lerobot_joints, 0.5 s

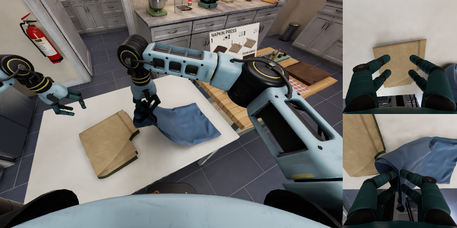R joints 94 -2 -85 77 -87 95 -36, 429 98 241, 0 0 -100, 42 -91 0, 0, tips 19 -9 128, 19 6 128, -19 8 128, -19 -9 129. L joints 77 84 -74 96 -84 85 -42, 457 437 201, 10 -15 -98, 57 -81 18, 38, tips 19 27 131, 19 -27 131, -19 -27 131, -19 27 131. Torso joints 702. Base. Head 0 54. Camera 127 3 612, 58 0 -81, 0 -100 0
{"right_j1.pos": 93.9, "right_j2.pos": -2.4, "right_j3.pos": -85.1, "right_j4.pos": 76.5, "right_j5.pos": -87.2, "right_j6.pos": 95.3, "right_j7.pos": -35.6, "right_grip.pos": 0, "right_thumb_x.pos": 18.9, "right_thumb_y.pos": -9.5, "right_thumb_z.pos": 128.3, "right_index_x.pos": 18.6, "right_index_y.pos": 6.3, "right_index_z.pos": 127.7, "right_middle_x.pos": -18.6, "right_middle_y.pos": 7.7, "right_middle_z.pos": 128.4, "right_ring_x.pos": -18.6, "right_ring_y.pos": -9.3, "right_ring_z.pos": 128.9, "left_j1.pos": 76.9, "left_j2.pos": 83.5, "left_j3.pos": -74.2, "left_j4.pos": 96.4, "left_j5.pos": -84.4, "left_j6.pos": 85.1, "left_j7.pos": -42.5, "left_grip.pos": 34, "left_thumb_x.pos": 18.6, "left_thumb_y.pos": 27.3, "left_thumb_z.pos": 130.9, "left_index_x.pos": 18.6, "left_index_y.pos": -27.3, "left_index_z.pos": 130.9, "left_middle_x.pos": -18.6, "left_middle_y.pos": -27.4, "left_middle_z.pos": 131.1, "left_ring_x.pos": -18.6, "left_ring_y.pos": 27.4, "left_ring_z.pos": 131.1, "t1.pos": 702.5, "forward.pos": 0.0, "left.pos": 0.0, "turn_left.pos": 0.0, "pan.pos": 0.0, "tilt.pos": 54.4}

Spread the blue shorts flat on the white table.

{"right_j1.pos": 94.3, "right_j2.pos": -8.3, "right_j3.pos": -85.1, "right_j4.pos": 72.1, "right_j5.pos": -87.2, "right_j6.pos": 95.1, "right_j7.pos": -34.1, "right_grip.pos": 0, "right_thumb_x.pos": 18.8, "right_thumb_y.pos": 8.8, "right_thumb_z.pos": 118.3, "right_index_x.pos": 18.6, "right_index_y.pos": -21.2, "right_index_z.pos": 109.3, "right_middle_x.pos": -18.6, "right_middle_y.pos": -22.3, "right_middle_z.pos": 108.1, "right_ring_x.pos": -18.6, "right_ring_y.pos": 21.5, "right_ring_z.pos": 108.5, "left_j1.pos": 76.8, "left_j2.pos": 83.6, "left_j3.pos": -74.2, "left_j4.pos": 96.4, "left_j5.pos": -84.4, "left_j6.pos": 85.1, "left_j7.pos": -42.5, "left_grip.pos": 34, "left_thumb_x.pos": 18.6, "left_thumb_y.pos": 27.4, "left_thumb_z.pos": 130.9, "left_index_x.pos": 18.6, "left_index_y.pos": -27.5, "left_index_z.pos": 130.9, "left_middle_x.pos": -18.6, "left_middle_y.pos": -26.8, "left_middle_z.pos": 131.1, "left_ring_x.pos": -18.6, "left_ring_y.pos": 27.2, "left_ring_z.pos": 131.1, "t1.pos": 702.5, "forward.pos": 0.0, "left.pos": 0.0, "turn_left.pos": 0.0, "pan.pos": -0.1, "tilt.pos": 54.3}
